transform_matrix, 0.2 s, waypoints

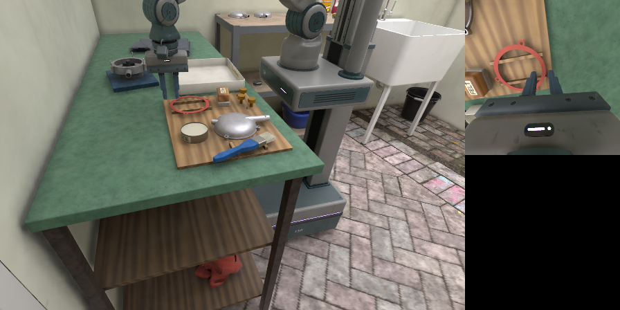R 564 176 877, 1 -1 -100, 100 -4 1, 23. Base. Camera 577 917 1195, -22 -77 -60, -97 25 3
matrix: 0.039 0.999 0.006 0.564 0.999 -0.039 -0.010 0.176 -0.010 0.007 -1.000 0.877; gripper: 0.023
base: 0.000 0.000 0.000

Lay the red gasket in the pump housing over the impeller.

matrix: 0.030 1.000 0.006 0.566 0.999 -0.030 -0.010 0.176 -0.010 0.007 -1.000 0.870
